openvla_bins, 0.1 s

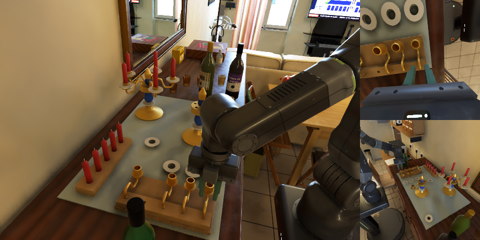R 72 184 568, -5 86 51, 94 21 -25, 24. Base. Camera 563, 4 -84 -54

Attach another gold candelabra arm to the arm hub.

127 132 126 128 124 126 55 128 128 128
